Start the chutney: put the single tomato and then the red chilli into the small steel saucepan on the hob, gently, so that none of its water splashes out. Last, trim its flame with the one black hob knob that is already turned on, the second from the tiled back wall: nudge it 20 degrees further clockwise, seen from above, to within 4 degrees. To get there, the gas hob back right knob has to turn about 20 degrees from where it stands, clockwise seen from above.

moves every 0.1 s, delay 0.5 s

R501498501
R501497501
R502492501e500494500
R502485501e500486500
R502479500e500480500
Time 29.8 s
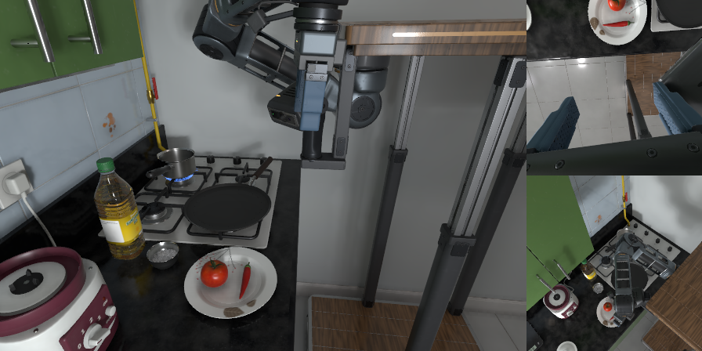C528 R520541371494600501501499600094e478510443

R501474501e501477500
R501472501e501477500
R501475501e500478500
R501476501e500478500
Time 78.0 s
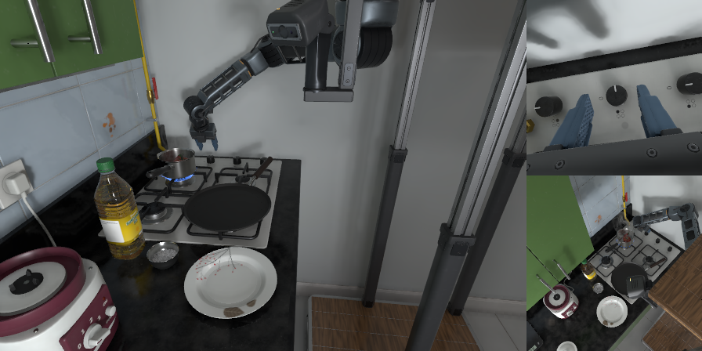C528 R442627554506588548599500488056e513527544

hold
hold
hold
hold
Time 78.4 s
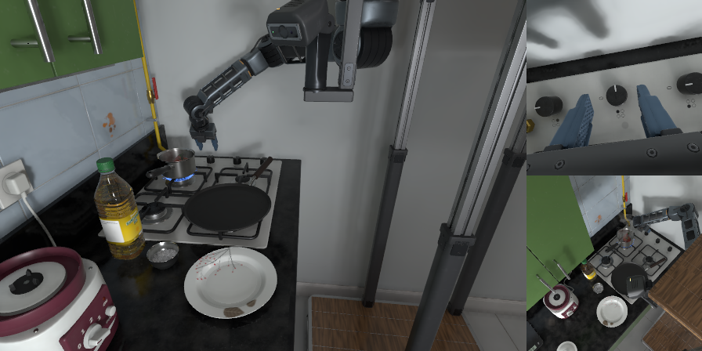C528 R442627554506588548599500488056e513527544

hold
hold
hold
hold
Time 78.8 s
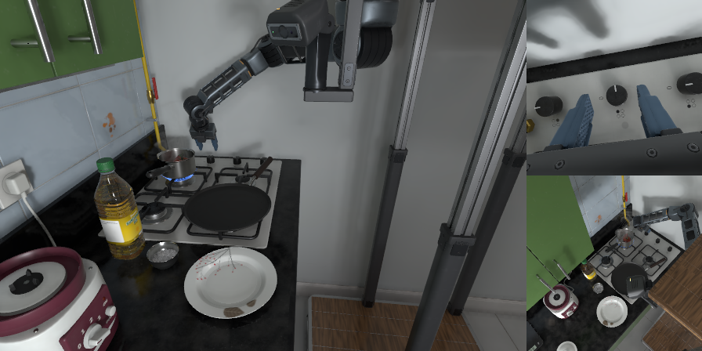C528 R442627554506588548599500488056e513527544

hold
hold
hold
hold
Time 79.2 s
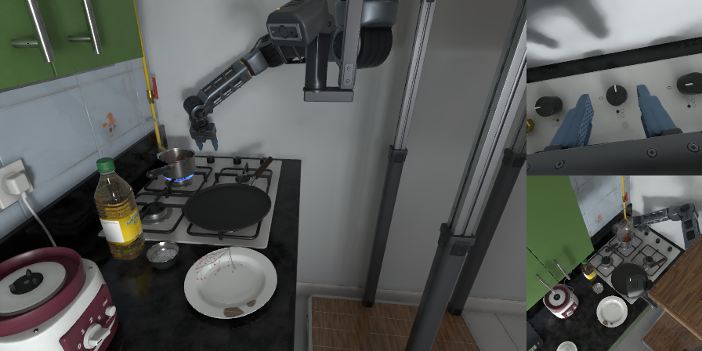C528 R442627554506588548599500488056e513527544

hold
hold
hold
hold
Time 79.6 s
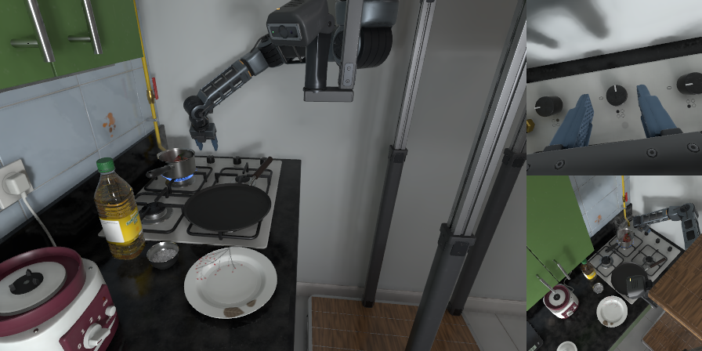C528 R442627554506588548599500488056e513527544

hold
hold
hold
hold
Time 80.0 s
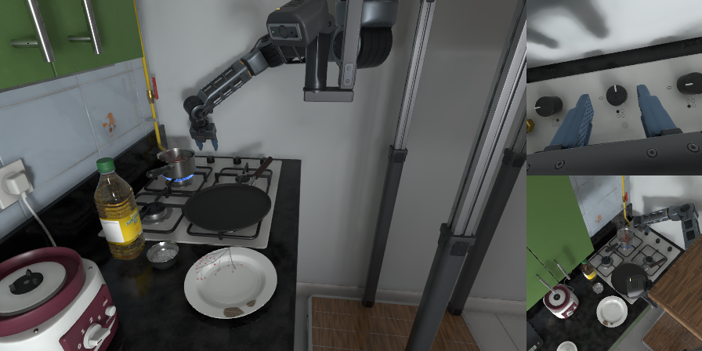C528 R442627554506588548599500488056e513527544

hold
hold
hold
hold
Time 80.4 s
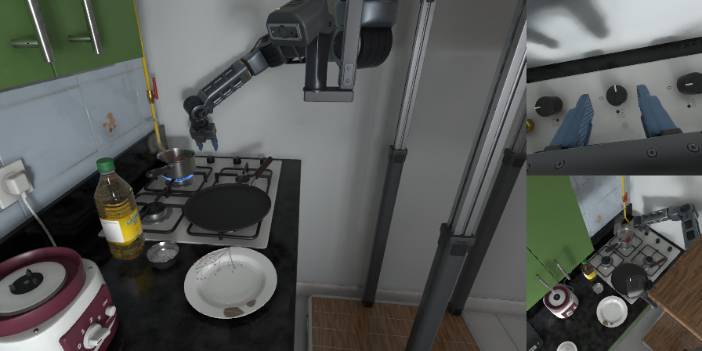C528 R442627554506588548599500488056e513527544

hold
hold
hold
hold
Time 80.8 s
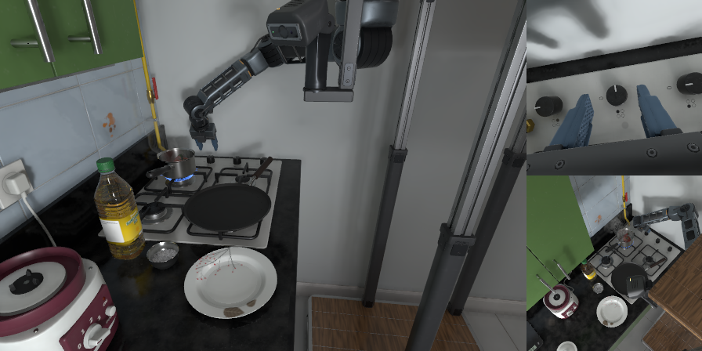C528 R442627554506588548599500488056e513527544

hold
hold
hold
hold
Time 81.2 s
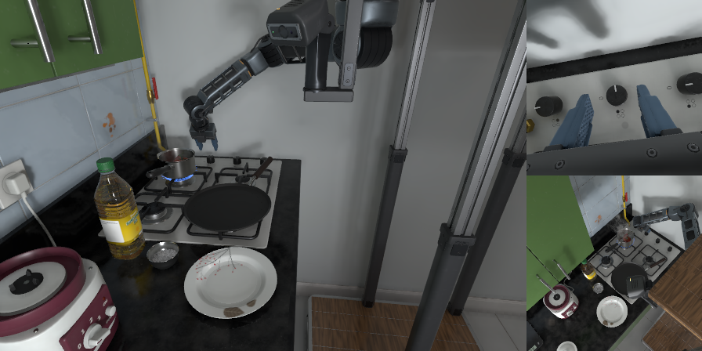C528 R442627554506588548599500488056e513527544

hold
hold
hold
hold
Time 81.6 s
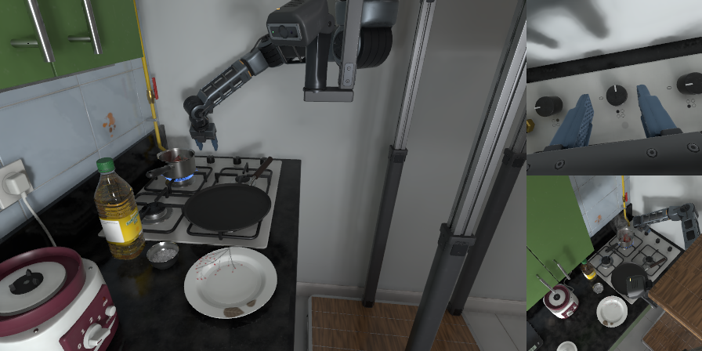C528 R442627554506588548599500488056e513527544

R501509504501500500497
R502519507
R502522507
R502519505
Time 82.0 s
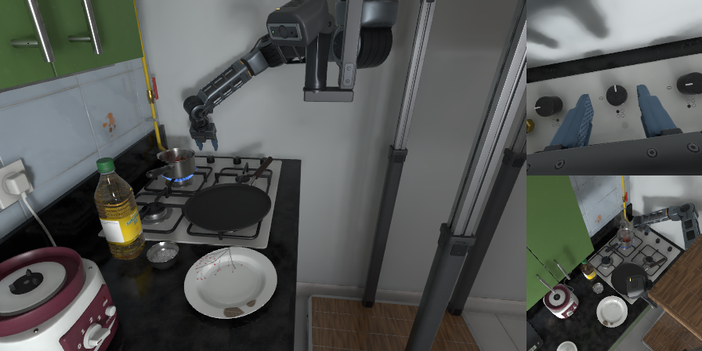C528 R442627554506588548599500488056e513527544

R502518504
R502515502
R501508501
hold
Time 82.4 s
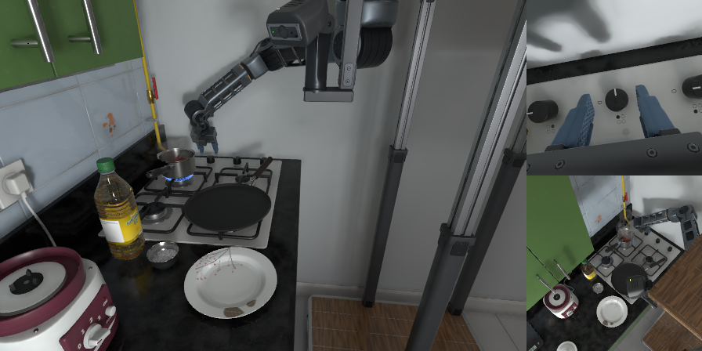C528 R442632556506587548599500488053e513530543

hold
R501498499500500500491
hold
hold
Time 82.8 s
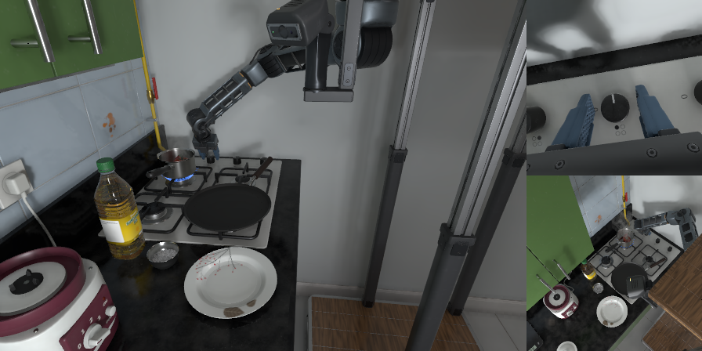C528 R443640557506587548599500488053e512536542

hold
R501498500500500501491
hold
R501498499500500500491
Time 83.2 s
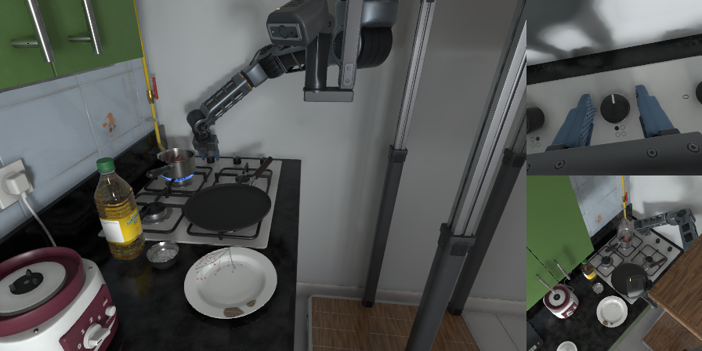C528 R443640557506587548599500488053e512537542

hold
hold
hold
R501498499500504500491
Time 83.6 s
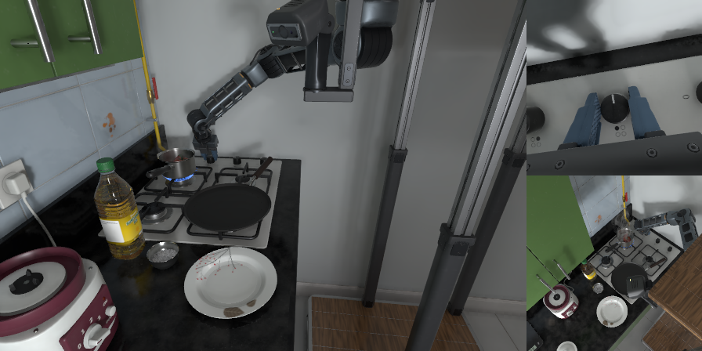C528 R443640557506587548599500488036e512537542

R501498499500508500500
R501498499500512500500
R501498499500514500500
R502498499500515500500
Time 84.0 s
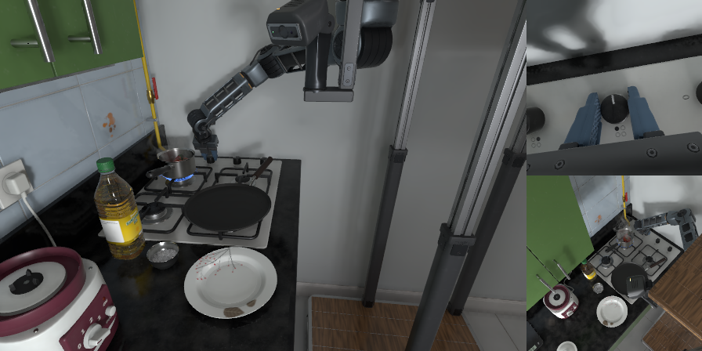C528 R443640557506587548599500488035e512537542

R501498499500514500500
R501498499500513500500
R501498499500511500500
hold
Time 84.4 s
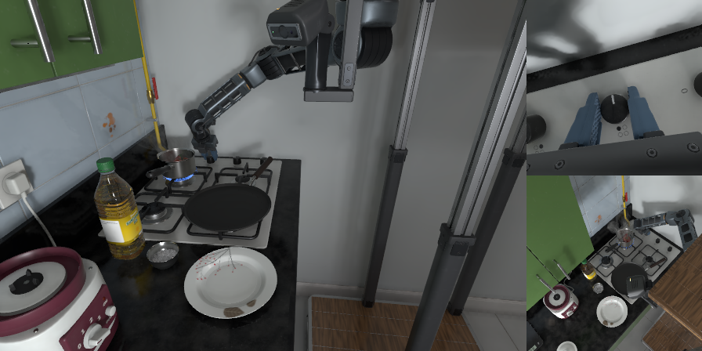C528 R443640557511587547597500476035e511538541

hold
R500498499500501500500
hold
hold
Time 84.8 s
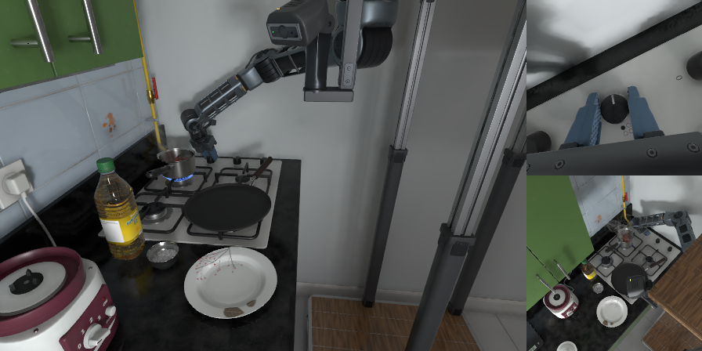C528 R444640557521587544590500456035e508541538

hold
hold
hold
hold
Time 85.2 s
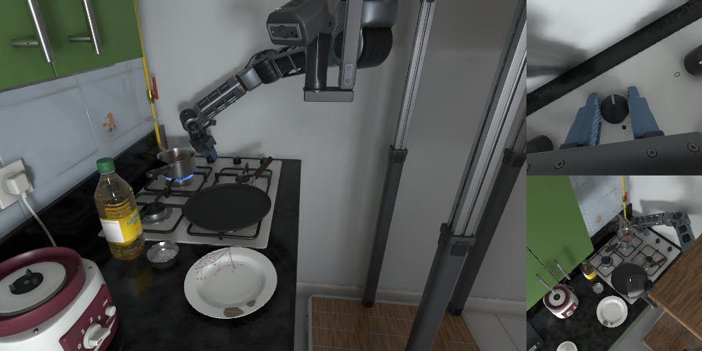C528 R444640557522587543589500455035e507541537

hold
hold
hold
hold
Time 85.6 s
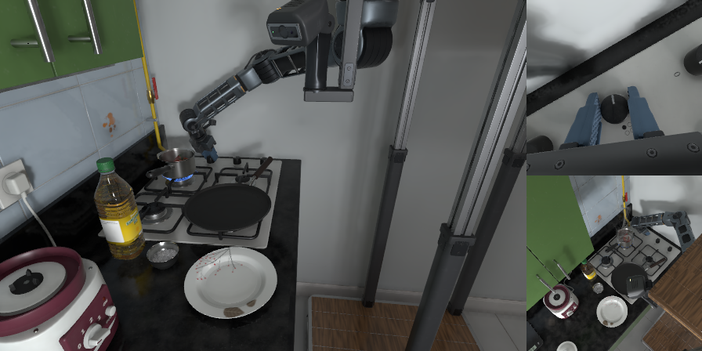C528 R444640557522587544589500454035e507541537

hold
hold
hold
hold
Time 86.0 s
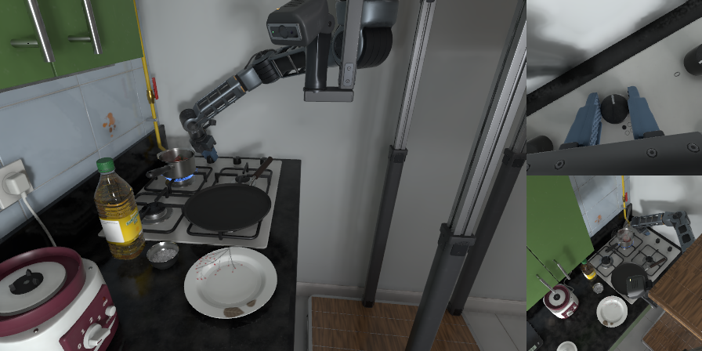C528 R444640557522587544589500454035e507541537

hold
hold
hold
hold
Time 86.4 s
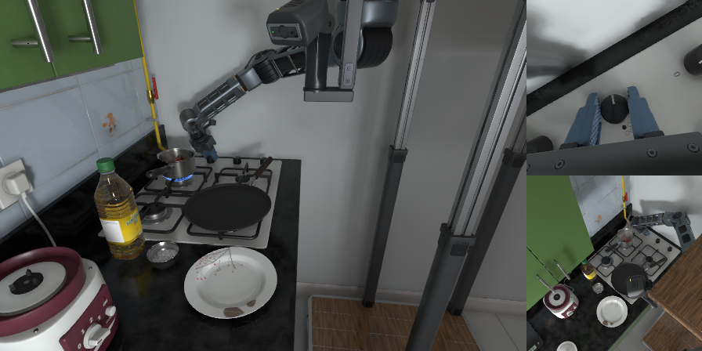C528 R444640557522587544589500454035e507541537

hold
hold
hold
hold
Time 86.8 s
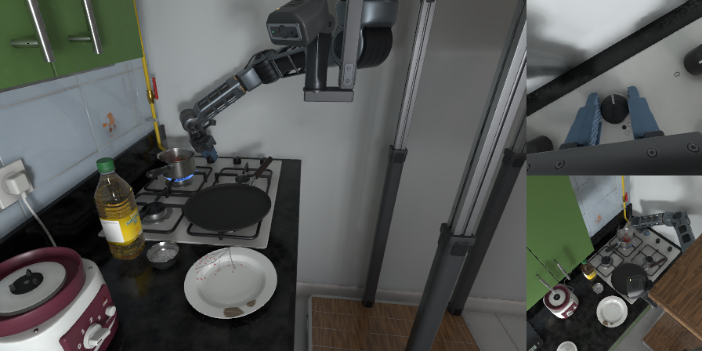C528 R444640557522587544589500454035e507541537

hold
hold
hold
hold
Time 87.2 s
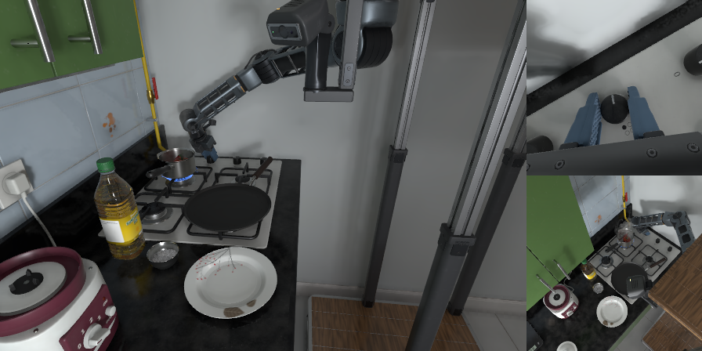C528 R444640557522587544589500454035e507541537

hold
hold
hold
hold
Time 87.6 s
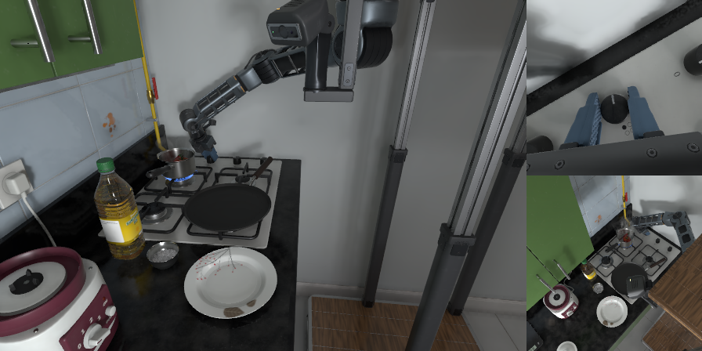C528 R444640557522587544589500454035e507541537

hold
hold
hold
hold
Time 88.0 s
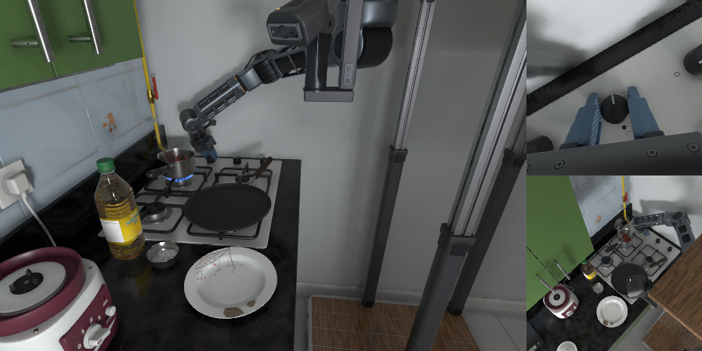C528 R444640557522587544589500454035e507541537

hold
hold
hold
hold
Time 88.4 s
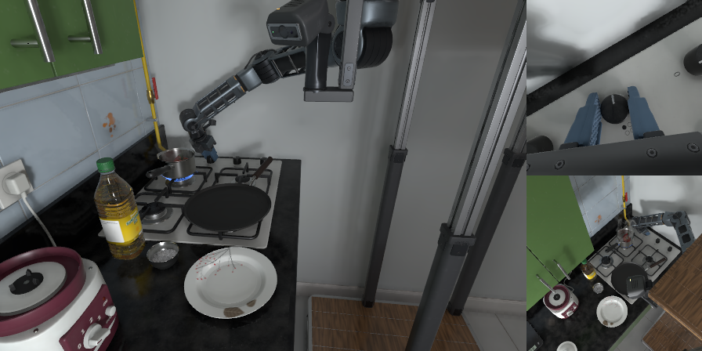C528 R444640557522587544589500454035e507541537

hold
hold
hold
hold
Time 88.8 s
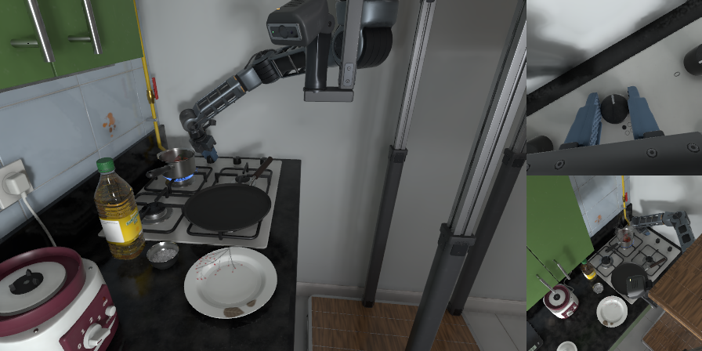C528 R444640557522587544589500454035e507541537

R500499499500500500519
hold
hold
hold
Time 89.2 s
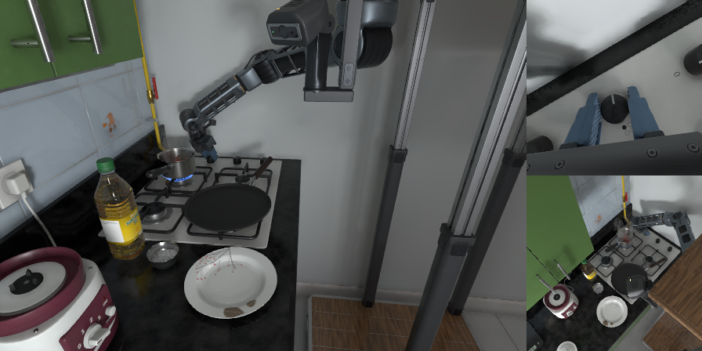C528 R444640557522587544589500454035e507541537

R501498500
hold
R501496500
R502487499
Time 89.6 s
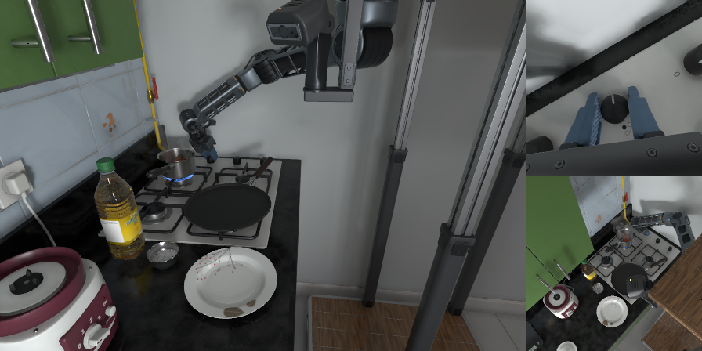C528 R444640557522587544589500454041e507541537

R502475498500500500508
R501462494
R499455488500500500522
R496451482
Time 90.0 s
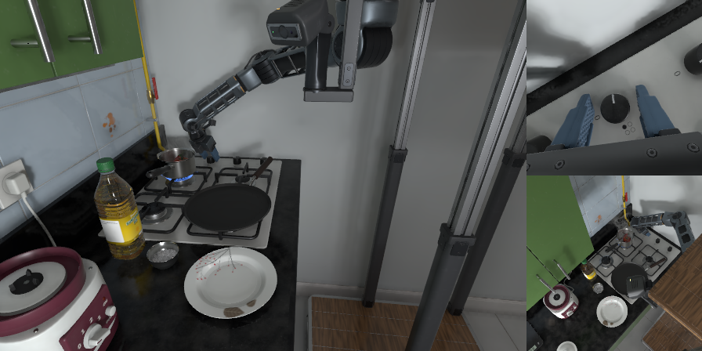C528 R444640557522587544589500454054e507541537

R494453478500500500535
R493455477
R493459478500500499524
R495468483
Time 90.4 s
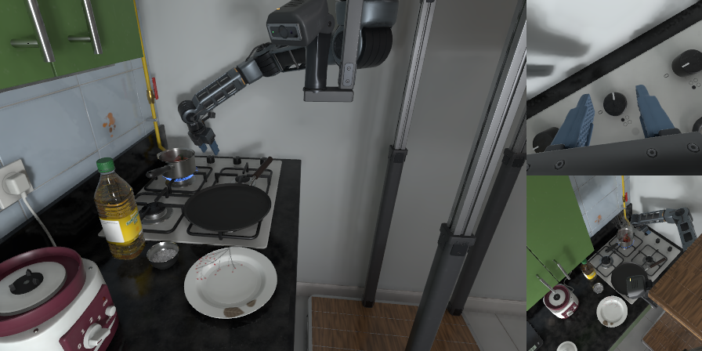C528 R444627555522587544589501455054e509532541

R497477488
R500488493
R500495497
hold
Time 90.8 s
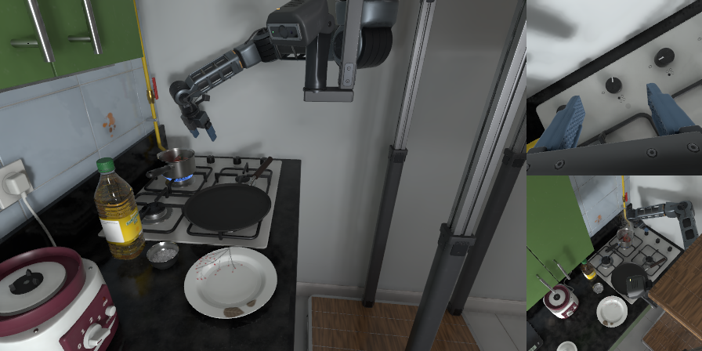C528 R441610547522587544589501455083e508523541

hold
hold
hold
hold
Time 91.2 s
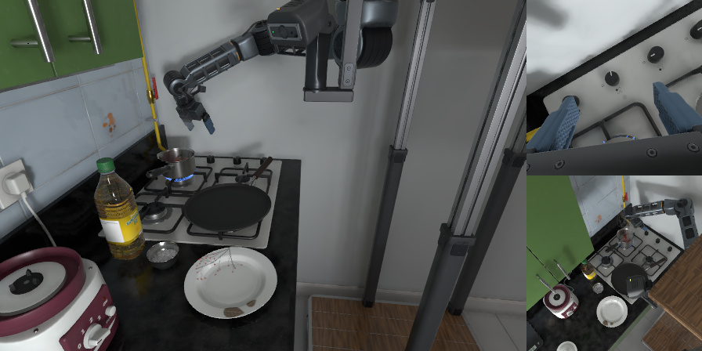C528 R439603542522587544589500455094e506517540

R501498501
hold
hold
hold
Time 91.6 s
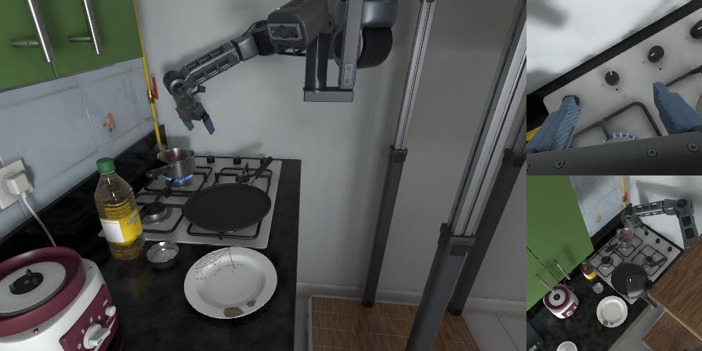C528 R439603542522587544589500455094e506517540

hold
hold
hold
hold
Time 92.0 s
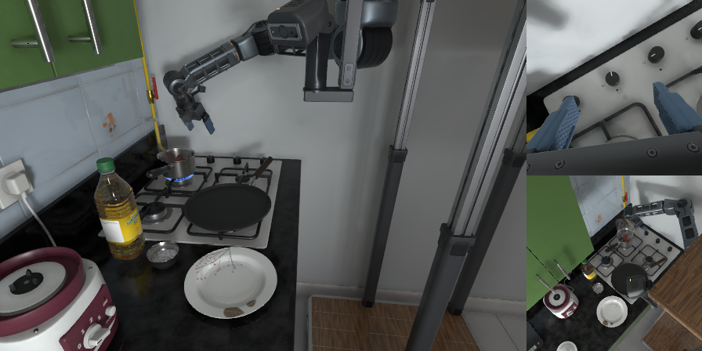C528 R439603543522587544589500455094e507517540

hold
hold
hold
hold
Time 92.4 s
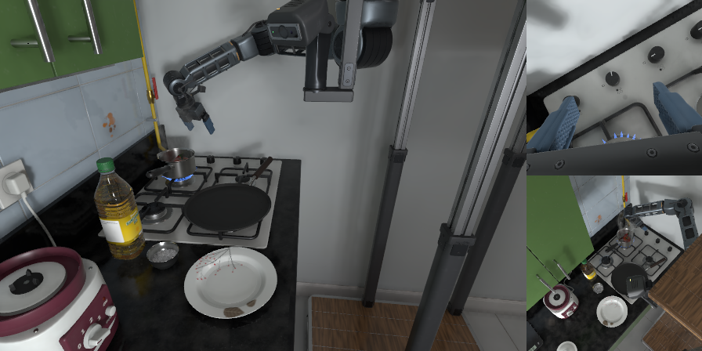C528 R439603543522587544589500455094e507517540

hold
hold
hold
hold
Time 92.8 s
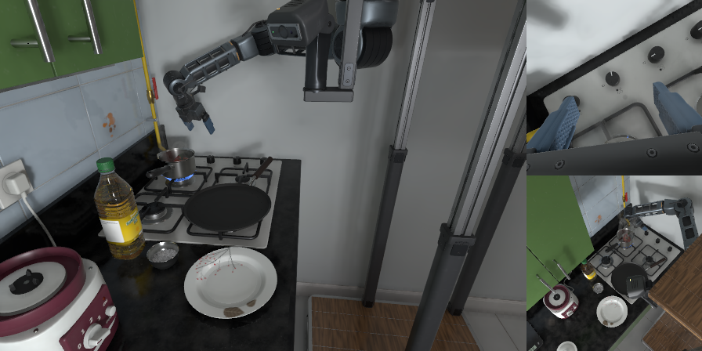C528 R439603543522587544589500455094e507517540

hold
hold
hold
hold
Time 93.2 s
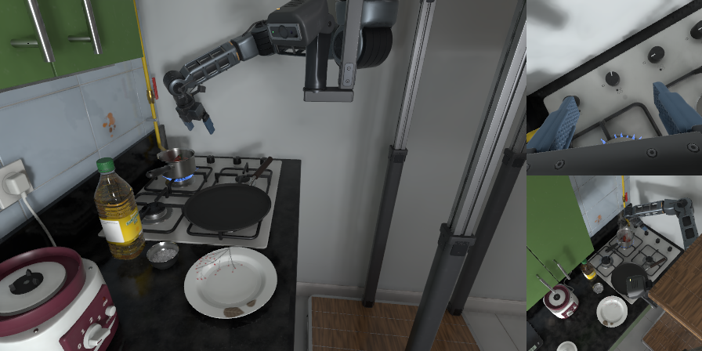C528 R439603543522587544589500455094e507517540

hold
hold
hold
hold
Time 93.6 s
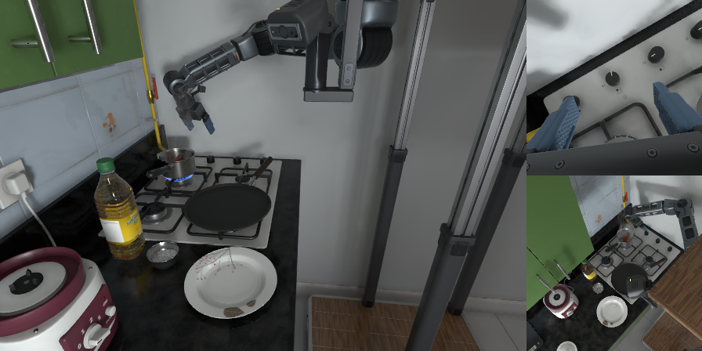C528 R439603543522587544589500455094e507517540

hold
hold
hold
hold
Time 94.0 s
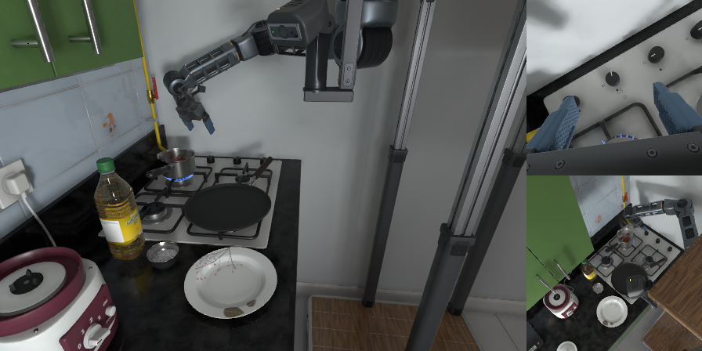C528 R439603543522587544589500455094e507517540

hold
hold
hold
hold
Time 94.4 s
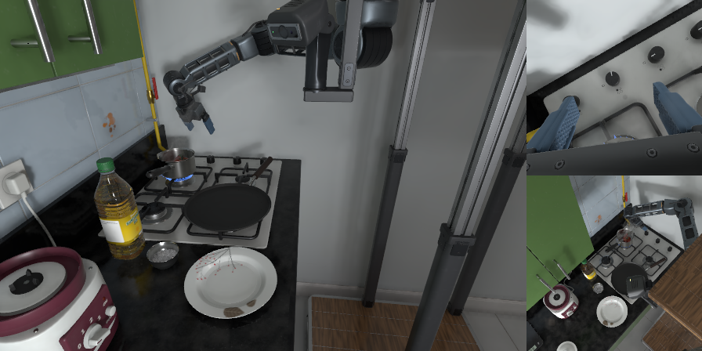C528 R439603543522587544589500455094e507517540

hold
hold
hold
hold
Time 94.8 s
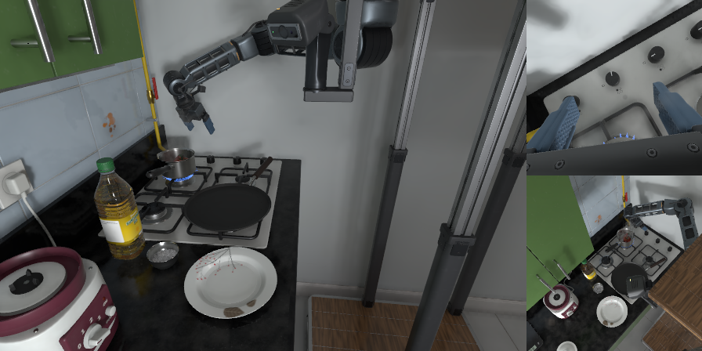C528 R439603543522587544589500455094e507517540

hold
hold
hold
hold
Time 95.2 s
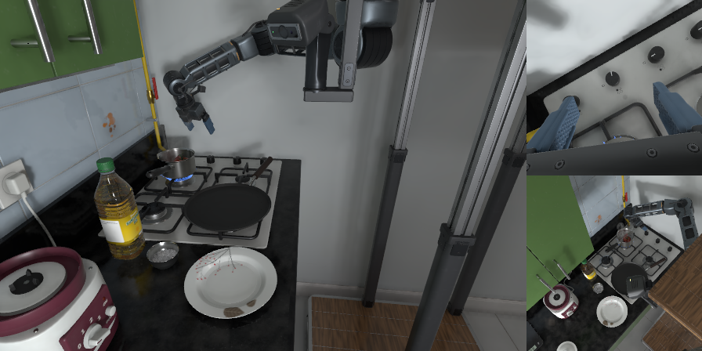C528 R439603543522587544589500455094e507517540

hold
hold
hold
hold
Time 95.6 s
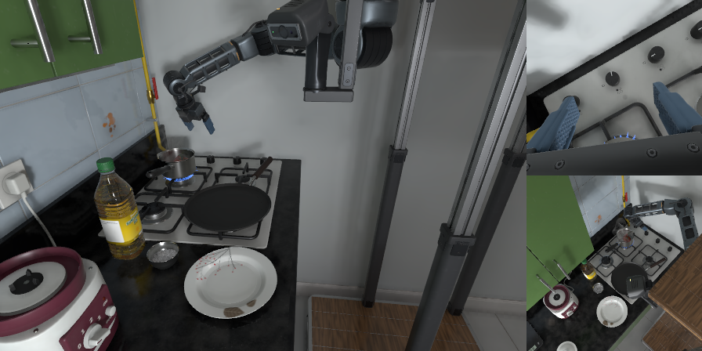C528 R439603543522587544589500455094e507517540

hold
hold
hold
hold
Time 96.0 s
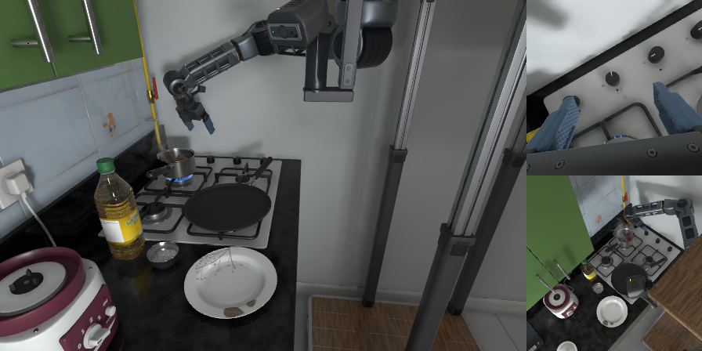C528 R439603543522587544589500455094e507517540

hold
hold
hold
hold
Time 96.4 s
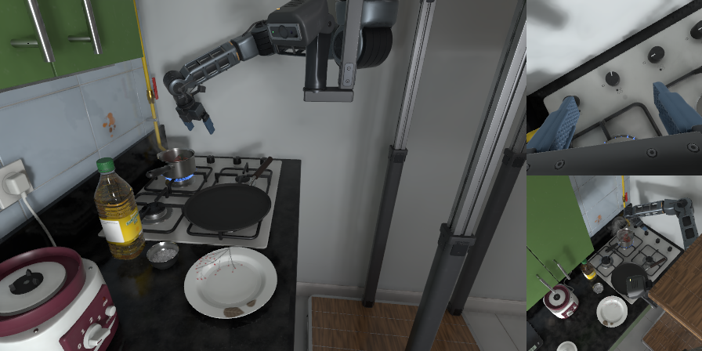C528 R439603543522587544589500455094e507517540

hold
hold
hold
hold
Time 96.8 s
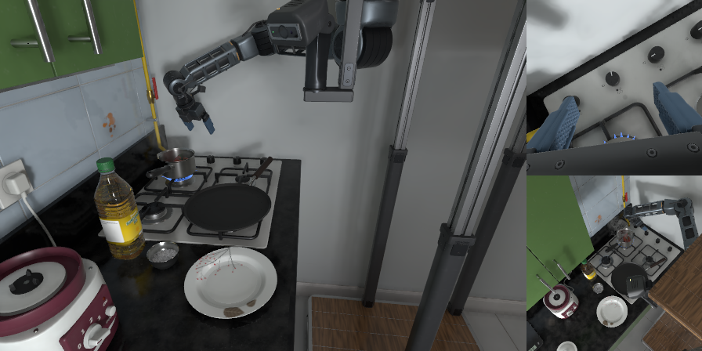C528 R439603543522587544589500455094e507517540

hold
hold
hold
hold
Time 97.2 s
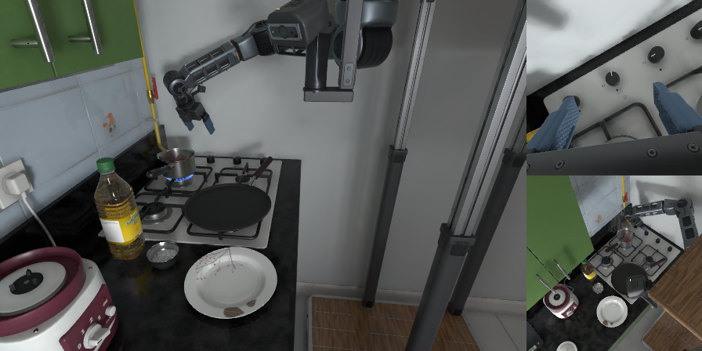C528 R439603543522587544589500455094e507517540

hold
hold
hold
hold
